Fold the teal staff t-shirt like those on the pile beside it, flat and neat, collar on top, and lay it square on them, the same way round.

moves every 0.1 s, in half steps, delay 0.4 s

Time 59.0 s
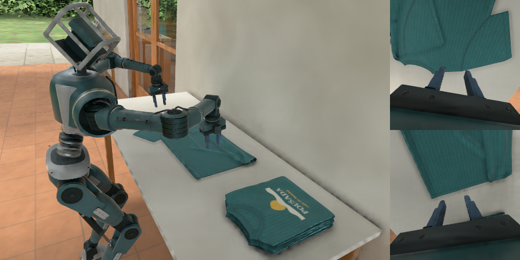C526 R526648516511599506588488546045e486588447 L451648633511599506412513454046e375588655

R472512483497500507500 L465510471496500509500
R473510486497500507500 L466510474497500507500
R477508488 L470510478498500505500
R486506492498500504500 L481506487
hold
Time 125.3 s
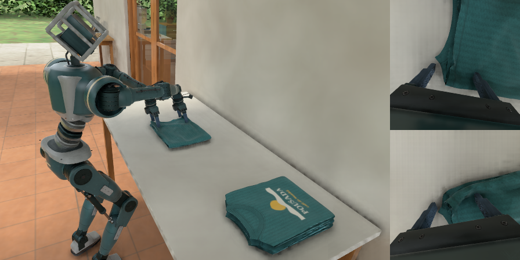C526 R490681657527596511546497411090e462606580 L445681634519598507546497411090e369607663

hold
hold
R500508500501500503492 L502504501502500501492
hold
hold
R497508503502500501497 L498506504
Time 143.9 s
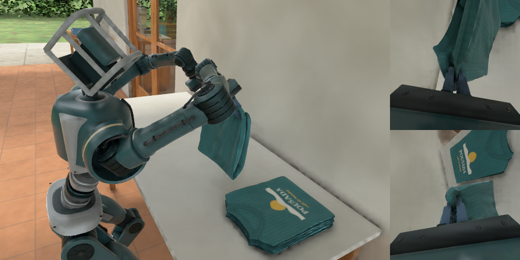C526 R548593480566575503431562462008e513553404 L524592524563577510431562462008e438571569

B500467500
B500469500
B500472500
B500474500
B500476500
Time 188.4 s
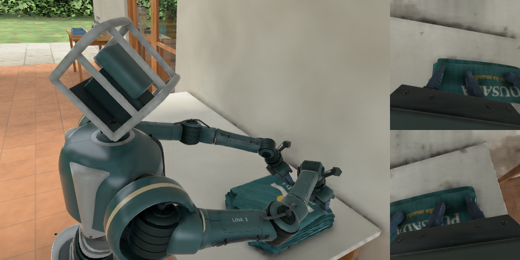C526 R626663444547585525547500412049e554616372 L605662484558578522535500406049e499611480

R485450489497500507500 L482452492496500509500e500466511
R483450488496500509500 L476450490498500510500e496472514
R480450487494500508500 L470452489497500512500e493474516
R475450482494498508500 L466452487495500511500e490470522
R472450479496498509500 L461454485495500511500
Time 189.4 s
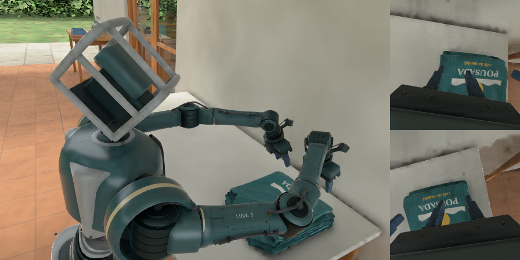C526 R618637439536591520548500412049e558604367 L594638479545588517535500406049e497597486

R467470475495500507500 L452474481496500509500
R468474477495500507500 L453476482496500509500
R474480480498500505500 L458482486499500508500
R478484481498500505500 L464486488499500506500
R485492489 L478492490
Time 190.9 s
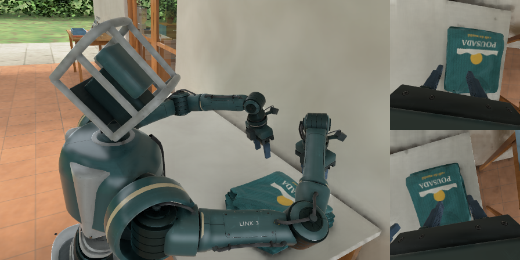C526 R601622426527595515548500412056e560600356 L568624469532594512534500406056e488589499

R461486470500500500506e499478458 L439490471499502506506
R459486469500500500500e498476460 L435490469499502506500
R457488468501500498506e496476459 L434490471498504505505
R457488468e495484461 L435490469498504505500
R459488469500500500505e494482464 L437490470499502506506
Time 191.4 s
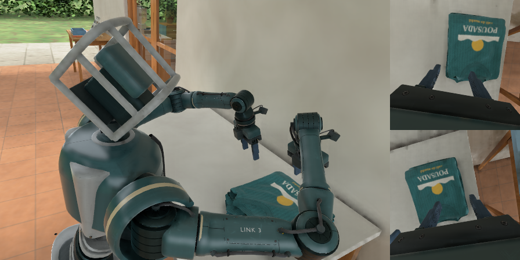C526 R592619420529595516548500412071e561598346 L555622462528595510533500405072e484588503

R462486472e494482469 L441490470499502506500e486472507
R464488473500500500504e493482471 L442492472498502505503e483470508
R468488477e494484473 L450492476498502505500e489478504
R472492479500500500500e493484475 L454494480498502505503e492488503
R478494481e494488480 L464494482498502504500e493486501
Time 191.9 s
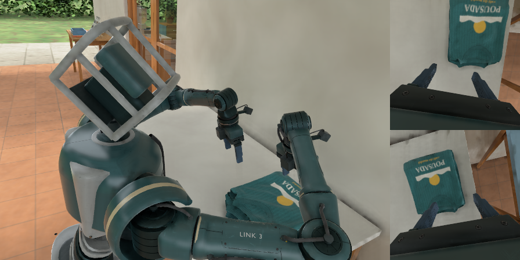C526 R581616412530594516547500412084e560593335 L537620454524597508530500405084e480587506

R482494486 L473496488499502502500e493486501
R490496493498500499500 L485498494e496490500
R498498499498500499505
R502502501500500500500
hold
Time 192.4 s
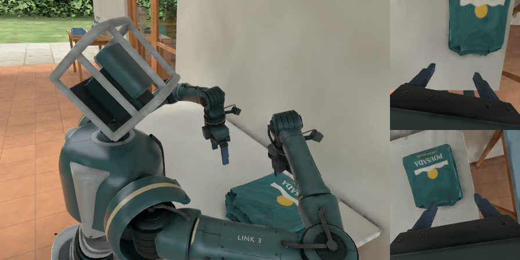C526 R573613406530594516547500412088e558589328 L525618448521598506529500404090e477581508

R500500500500500500497
hold
hold
hold
R498504499504502502500 L500504500502504501503
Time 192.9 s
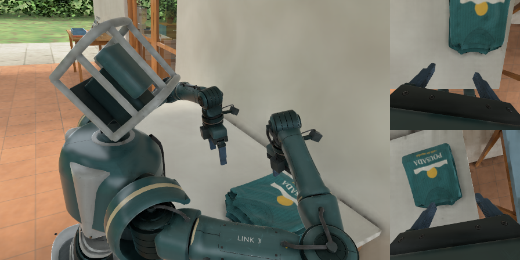C526 R572613405530594516547500412093e557588328 L524617448520598506528500404090e476580508

R498510499506506501496 L503508499506508501496
R498514499508510501500 L504512500509510500500
R496516498509512504500 L506514501510512498491
R496518500511514505500 L505516502510516498500
R496520500512516503494 L505518502512518497497
R496522500514518504500 L506520501512518497500
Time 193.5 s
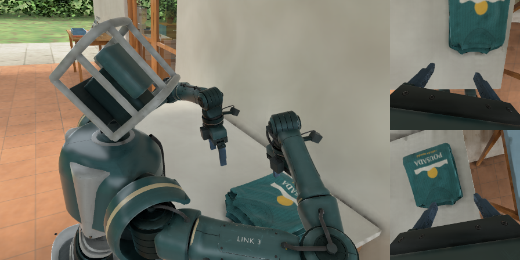C526 R572613406530594517546502411086e557589327 L524618448520598507526502403092e477580507

R496524498515520505496 L508522501514520497496
R496528498517522505500 L510524502516522498500
R494528499517522505496 L510524502517522496496
R494530499517522505500 L509526500517524496500
R494530499517524505495 L511526500518524495495
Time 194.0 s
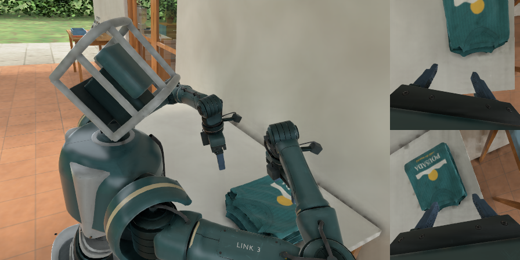C526 R571618405530593523533512406080e556593323 L526623448524596514512511401080e478581506

R495532498519526506500 L511528500518526495500
R495532498519526506496 L510528502519526497496
R494532499519524506500 L510528502519526497500
R494532499520526504495 L513528501519526495495
R495534498522526505500 L513528501519528495500
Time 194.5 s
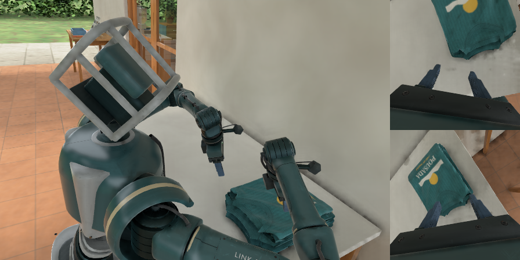C526 R569626405531590531512529405067e554598317 L529629449531592523491526404067e481582504

R495534498521526507495 L511528500519528495495
R496532498519526506500 L511528500519526495500
R496532500519526506496 L512528499519526495496
R496530498519524506500 L512526499519526497500
R495530498519524506496 L511526500517526496496e505500493
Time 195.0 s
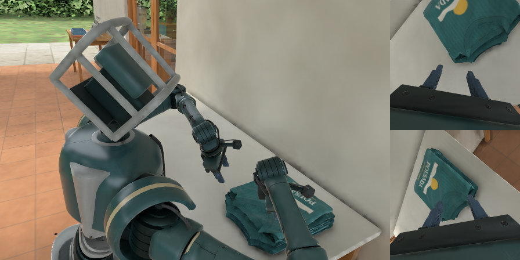C526 R568635405535585539488546412058e551603310 L532637449540587530470543415058e483584503

R495528498520524504500 L511526500517524496500e504496495
R496528498518522504497 L511524500517522496497e507502494
R497528497515522505500 L510522498517522496500e507504494
R496524498515520505497 L510520498514522497497
R496524498514518504500 L509520500512520497500
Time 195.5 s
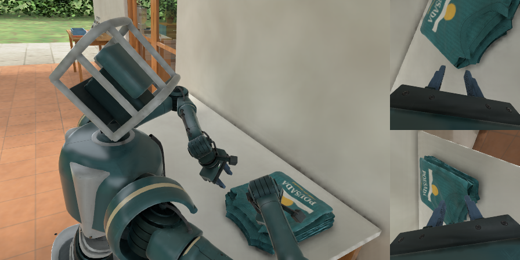C526 R566643404540580545465559427045e547608306 L535644449551580533452558434045e485585501

R498520499514516504500 L507518499512516497500
R498518499511516505500 L505516498512514499500
R497516497509514504496 L505514498510514498496
R498514499510510502500 L504512500507512499500
R498512499508508501500e497500497 L504510500507510499500
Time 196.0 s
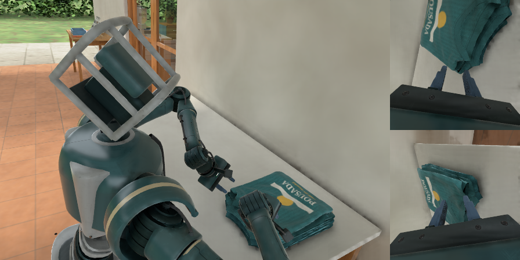C526 R565650404546575548450567444039e545612303 L537650449560573532443567453039e486586500

hold
R501500498500502500500
hold
hold
R504504502501500498500 L500504504501500498500
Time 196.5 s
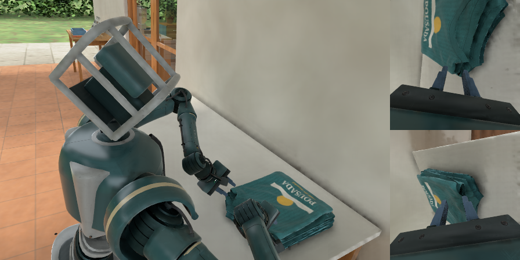C526 R564654403549571550443570457035e543615302 L538654449565570531439572466035e487587499

R508506501502500496500 L503508508502500496500
R512510503503500497500 L506510511502500496500
R514510502504500495500 L509510515502500495500
R514512502505500493500 L511512516503500493500
R515514505505500493500 L511514514503500493500
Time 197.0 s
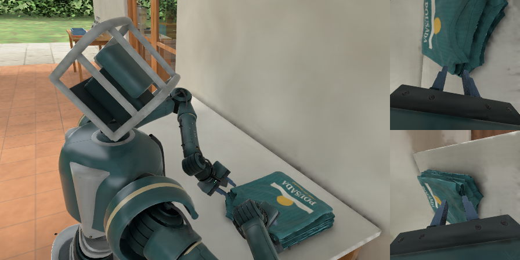C526 R565654403550571550443570457035e543614302 L539654449565569532439572467035e487587499

R515516506504500495500 L514516513502500495500
R512516507504500495500 L517516512504500495500
R515514506502500495500 L519516511504500495500
R515514506502500496500 L519514511502500496500
R516510509e499516506 L518510510
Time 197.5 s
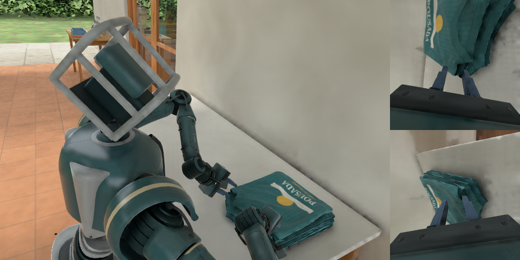C526 R568657404553567552446574460035e542616301 L541657453569565533443576469035e487590500

R518506510503500499500e497520507 L519506511
R518504510e499518508 L520502509
R518502508501500498500e500514509 L518500510
R516500509e500512509 L514500508
R515500506e499512506 L512500507
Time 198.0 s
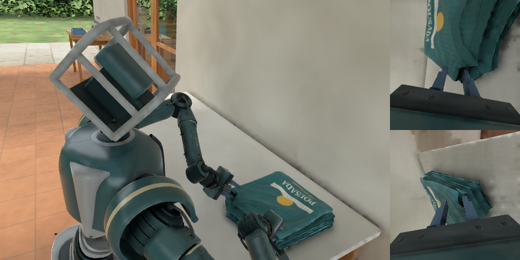C526 R572661406555564554449577462035e542619302 L546661456571562534446579471035e487592500

R509500504
hold
hold
hold
hold
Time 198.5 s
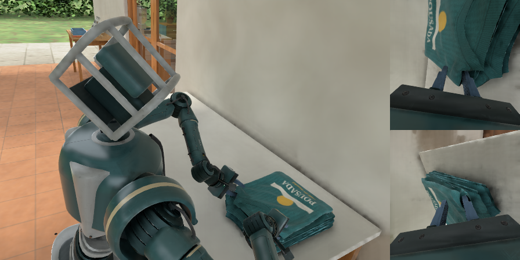C526 R577662408556563554449578462035e542623304 L550662458571562534446579471035e487592500

R500500500500500500491 L500500500500500500491
hold
R500502500
hold
R500502500500500500492 L500502500500500500492
R498500499
R498500499500500500497 L498500499500500500497
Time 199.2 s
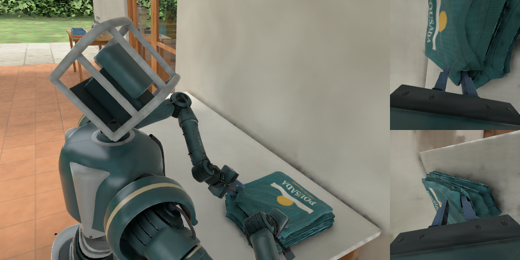C526 R577662409556563554449578462026e542624304 L550661458571562534446579471026e486592501

R500500500500502500491 L498500499500500500491
L500500500
R500500500500500500509 L502500501500500500509
hold
hold
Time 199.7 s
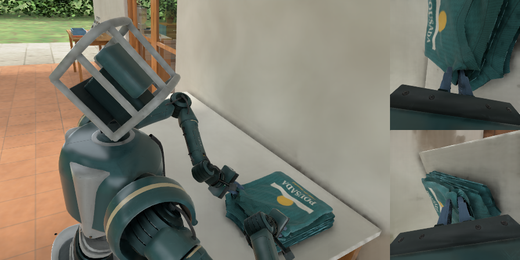C526 R577662408556563554449578462015e542624304 L550662458571562534446579471015e487592501

R500500500500500500492 L500500500500500500491
hold
L498500499
L498500499500500500503
hold
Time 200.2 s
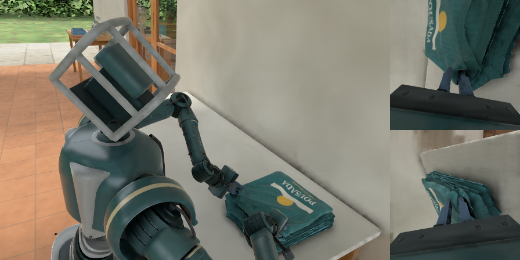C526 R577662408556563554449578463017e542624304 L550662458571562534446579471017e486592501

R500500500500500500495 L500500500500500500495
L500500500500500500495
R498502499
hold
hold
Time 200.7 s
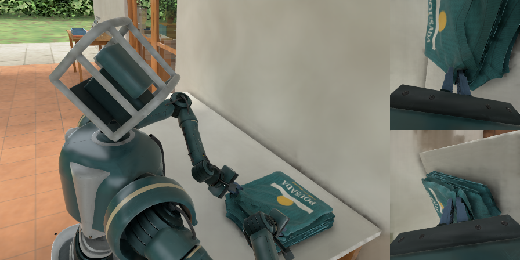C526 R577662408556563554449578463008e542624304 L550662458571562534446579471010e486592501

L500502500500500500490
hold
hold
hold
hold
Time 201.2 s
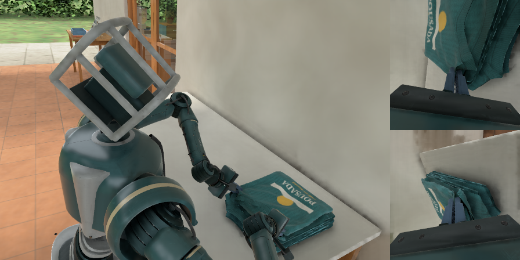C526 R577662408556563554449578463003e542624304 L550662458571562534446579471004e486592501

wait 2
R498498499 L496498498e501494498
R495496498 L493496497e501492498
R490494493499500502500 L490494493499500502500e501492498
R488496493498500504500 L490494493498498504500
R486498492497500503500 L488496493498500504500
R486498492497500503500 L484498493498500504500
R484498491497500503500 L484500493498500504500
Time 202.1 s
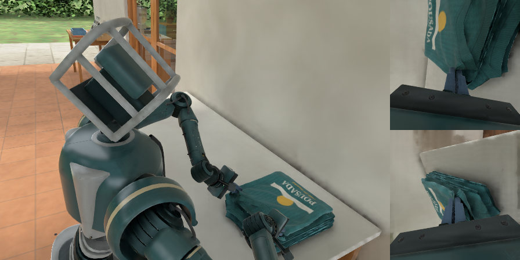C526 R576662408556563554449578463003e542624304 L549661458571562534446579471004e487592500

R484500493498500504500 L484502493498500504500
R484504493498500504500 L485502494498500504500
R486504492 L485504494497500503500
R490504493497500503500 L489504495
R493504497 L491504496499500502500
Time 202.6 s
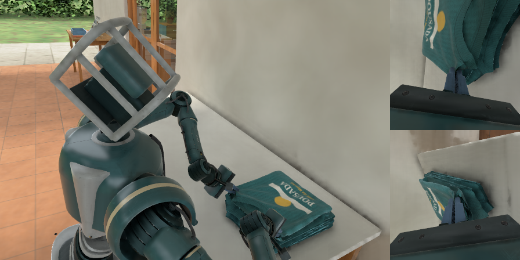C526 R572661406554566552447575461003e541622303 L546661456569564533443576470004e487591500

R496502498
hold
R498500499
hold
hold
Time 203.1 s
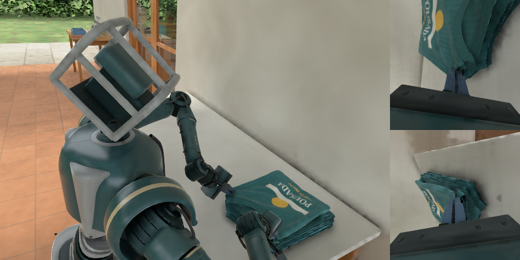C526 R569662404553568551445573459003e540622302 L542661454567566532442575468004e486591501

hold
R498500499 L496500498499500502500
R495500498499500502500 L493500495
R492500494498500504500 L492500494499500502500
R488502493498500504500 L490502493498500504500
R488502493497500503500 L487502494
R486502492496500505500 L485502494498500504500
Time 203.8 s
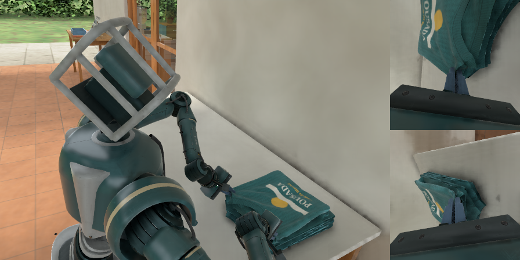C526 R569662404553568551445573459003e540622302 L542662454567567532441574468004e486591501

R484502491496500505500 L484502493498498505500
R485500494496500505500 L484502493
R485502494 L486502492497500503500
R487502494498500504500 L488502493
R490502493498500504500 L489500495498500504500e501494498
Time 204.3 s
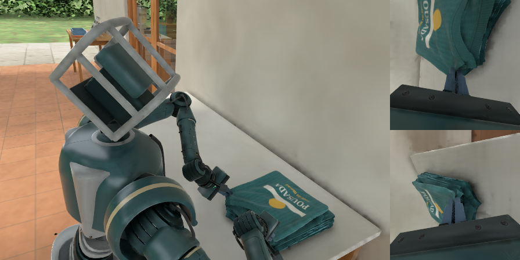C526 R566662402550571550443570458003e540621301 L539662452565569531439573468004e486592501

R493500495498500504500 L493500495e503490497
L497500497
R498502499
hold
hold
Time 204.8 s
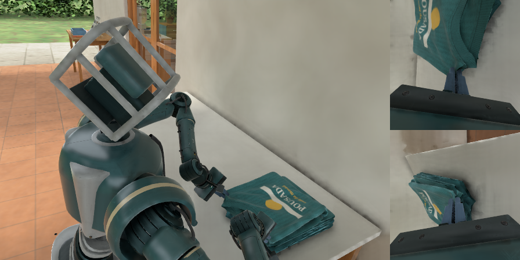C526 R562663401548573548441568456003e539621300 L535662450563571530437570466004e487592500

R500498500500500500514 L500498500500500500514
R502496501500500500509 L502496501500500500509
R504494502 L504494502
R505494502500500500506 L505494502500500500506
R505494502 L504496502
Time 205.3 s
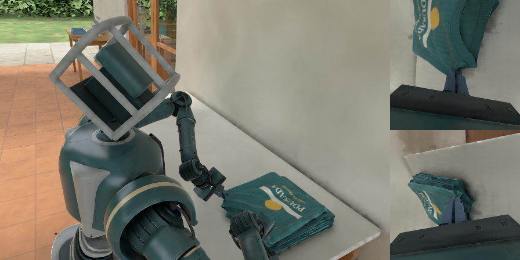C526 R562663400548574548440567456003e539620300 L535662450563572530437570466004e487591500

R504496502 L504496502
R502498501
R500498500 L500498500
R495494498497500501500 L495494498499500502500
R487488494497500503500 L489488495498500504500
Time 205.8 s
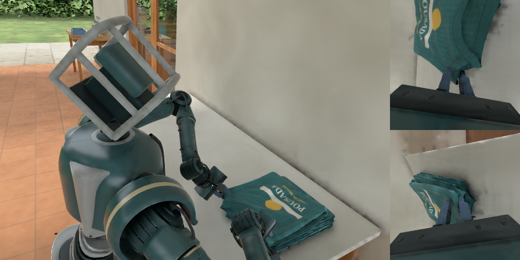C526 R563661401548574548440567456019e540620300 L536661450563572530437570466019e487590500

R484484493495500507500 L484484491498500504500
R482480490495500507500 L481482489498500505504
R482478490495498507500 L481482489498500505500
R483480488495500507500 L480482491498500505500
R484482491495500507500 L484484493497500503497
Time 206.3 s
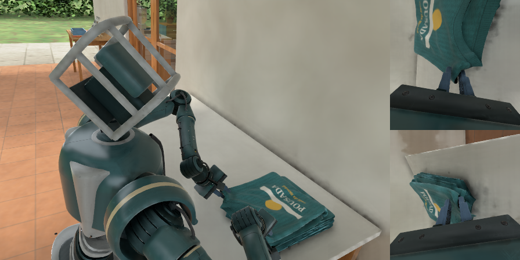C526 R562660401547575547440566455019e540620300 L535660450562573530436569465019e486589500

R485486494498500505500e504486500 L486486492497500503500
R493492497 L492492494499500502500
R496498498499500502500
L500500500
hold
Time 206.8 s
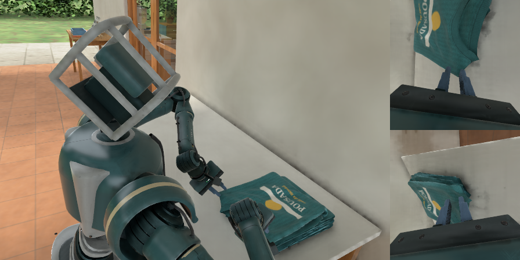C526 R557655398542580544436560452019e541617300 L530655447559576528433565464020e485586501

hold
hold
R502498501500500500504 L502498501500500500503
R507490505497498501500 L505490504498498504500
R510480511495496502504 L508480508496496505503
R515474515494496504500 L510472511495494507500
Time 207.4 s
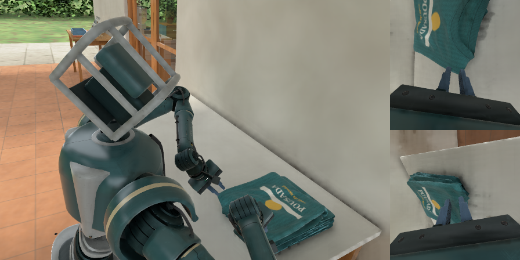C526 R556654397541581543435559452019e541615300 L529654447558576528433564464020e485586501

R517472516494496504503 L512470512492494508504
R519468517491496505500 L513468510492492508500
R519468517491494505505 L512466512494492508504e486476507
R519466517491494505500 L512464512494492508500e487474505
R519468517491494505504 L512466512492492509505
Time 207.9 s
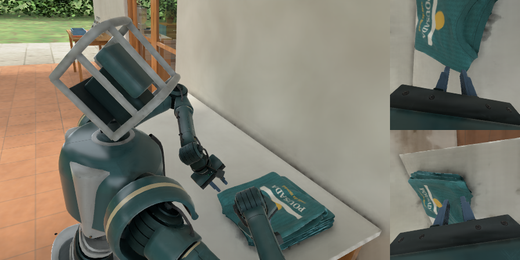C526 R559649400538583541435556448029e544615303 L531649448554579527432561459029e483584502

R519468517490494507500 L511470509492490509500
R518472514490492507500 L513474510492490509500
R519476513490490502500 L511478509490488507500
R518480510490486498503 L511482509489486504500
R518480510491482496500 L512484507491482500500
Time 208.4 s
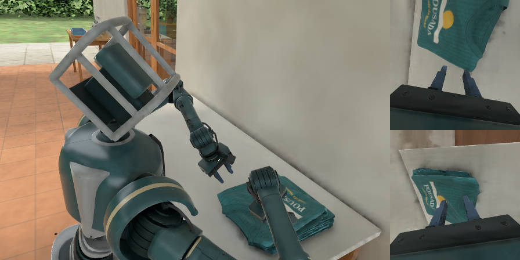C526 R564641404532587536435548441038e550613312 L534640451546585525431552450039e480578504

R519480511492480494500 L512484507491482500503
R519480511492480494500 L512484507491480500500
R519480513491480496500 L512486507491480500500
R519480511491480496500 L512486507491480500500
R519482511490478493505 L512486507489480500500
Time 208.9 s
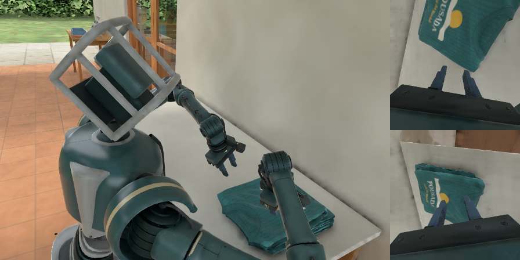C526 R569635407528591532443542429041e554610319 L538635454539589523436544437039e478577505

R519482511490478493500 L510486507490480498500
R519482511490478493500 L510486507490480498500
R519482511490478493497 L512486507491480500505
R519482511492478494500 L513488506491478500503
R518484510492478494500 L513488506489478500500
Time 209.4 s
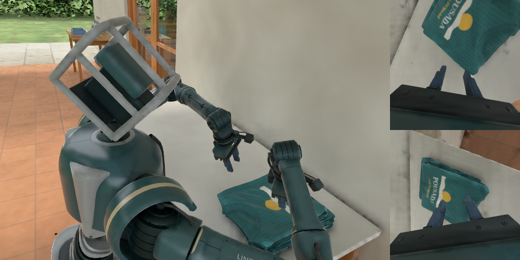C526 R574630410527592529461538416046e557607325 L541631455535591522449538423042e479577505

R518484510490478493500 L510488507489480500500e498494499
R516484509489478495500 L510488507489480500500e498492499
R516484509489480495500 L510490507489480500500
R516486507492480494505 L509492504489480500504
R515488506492478494503 L508492506489478500500
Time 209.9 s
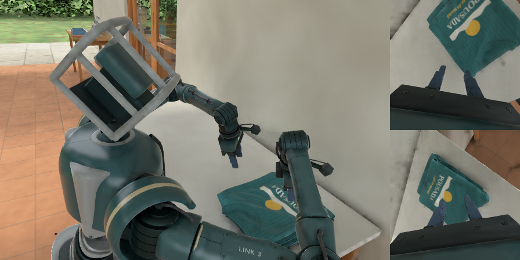C526 R580625413526593526481532407043e558604330 L544627457531593520466530411045e479577504

R512488507492478494500 L507492503491480500500
R512490507490480493500 L507492503491480500500
R513490506490480493500 L507492503491480500505
R511492505492480494500 L505494502490482498500
R509494504492480494500 L504496502492482499500
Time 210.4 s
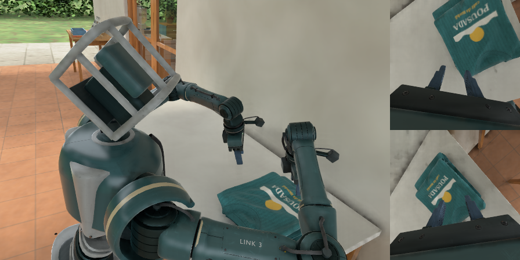C526 R584621415526594523501523403046e560600335 L546625459528595517484522404045e479576504

R507494503492482494505 L504496502491482500500
R507494503491482496500 L505496502491482500500
R507494503493482497500 L504496502492484499503
R505496502493484497497 L504496502492484499500
R504496502493484495500 L503498499491486500496
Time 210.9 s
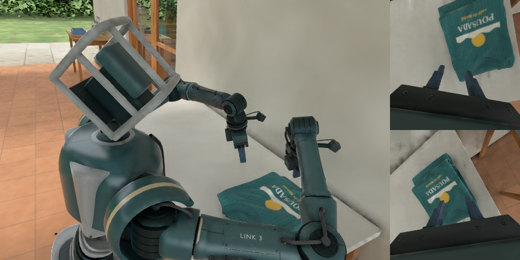C526 R587619417527594520520514403047e560597338 L548623459525596514501514401050e480577504

R504498502493486495500 L502500501493486501500
R504498502493486495500 L502500501494486499500
R502498501495486498500 L502498501494488499500
R500498500495488498500 L500498500494488499500
R500500500495490498504 L500500500496488500500
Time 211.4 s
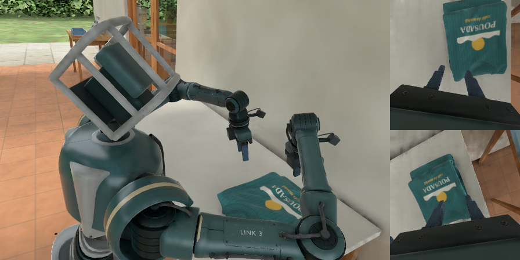C526 R588618417528594517536507407048e560595340 L549622460524597509516506401049e480577504

R500500500495490496500 L500500500496490500504
R500500500498494499497
R500500500500498500500 L500500500500498500497
L501500498500500500500
hold
